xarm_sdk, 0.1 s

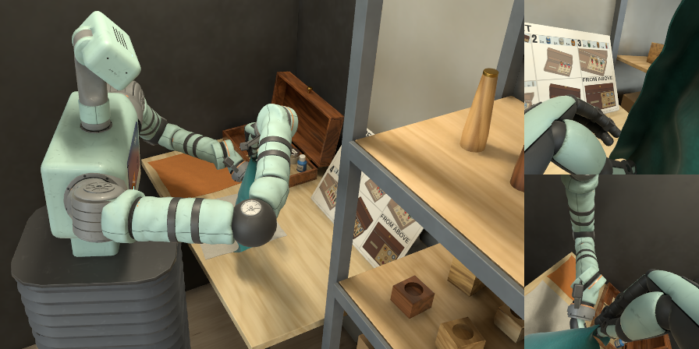R 368 94 382, -5 17 -98, -31 94 18, 0, tips 10 34 105, 18 38 104, 7 44 106. L 411 120 179, 12 -81 -57, -99 -14 0, 29, tips 13 -18 104, 17 -60 105, 3 -59 105. Base. Camera 313 -1149 1218, 5 81 -59, 100 -6 0
right.set_servo_cartesian([367.6, 94.3, 381.9, 169.8, 0.1, -161.9])
right.set_gripper_position(0)
right.move_thumb(10.2, 33.8, 105.3)
right.move_index(17.6, 37.8, 104.0)
right.move_middle(7.1, 44.3, 105.7)
left.set_servo_cartesian([411.3, 119.7, 179.3, 179.9, -55.3, -81.6])
left.set_gripper_position(302)
left.move_thumb(12.8, -18.1, 104.5)
left.move_index(17.3, -59.6, 105.5)
left.move_middle(3.5, -59.2, 105.3)
base.move(0.0, 0.0, 0.0)

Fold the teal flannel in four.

right.set_servo_cartesian([367.6, 94.4, 381.9, 169.7, 0.1, -161.9])
right.move_thumb(16.1, 64.1, 90.4)
right.move_index(15.4, 22.7, 95.7)
right.move_middle(4.1, 33.4, 100.8)
left.set_servo_cartesian([411.3, 119.8, 179.2, 179.9, -55.3, -81.6])
left.set_gripper_position(221)
left.move_thumb(12.8, -22.1, 104.5)
left.move_index(17.3, -54.6, 105.4)
left.move_middle(3.5, -54.2, 105.3)
